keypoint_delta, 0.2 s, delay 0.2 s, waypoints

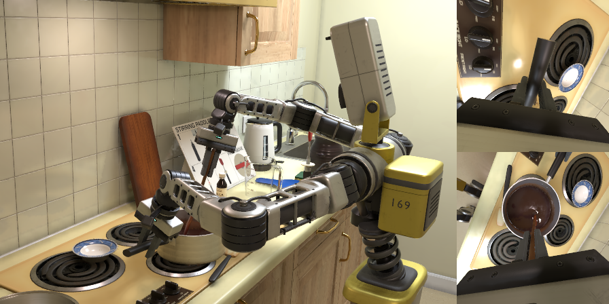R -44 437 1459, -24 96 -13, -95 -26 -19, 9. L -186 581 1246, -37 91 19, -77 -42 49, 23. Base. Camera 673, 1 25 97, 100 -4 0

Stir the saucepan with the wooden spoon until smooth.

R551495489495498499512503503 L501500500503502497495498504 B500500500
